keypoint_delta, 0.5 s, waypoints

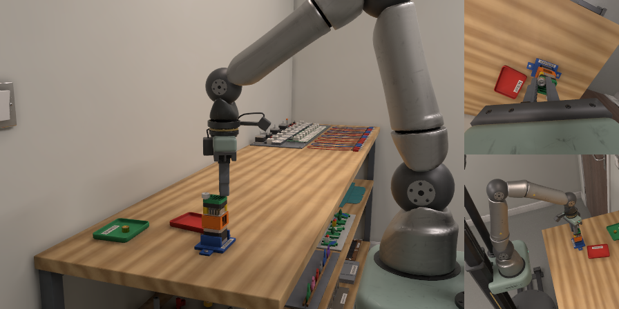R -18 286 1032, 0 100 0, 6 0 -100, 17. Camera 414, 0 20 98, 100 0 0

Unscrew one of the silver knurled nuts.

R500501500485499473516499526
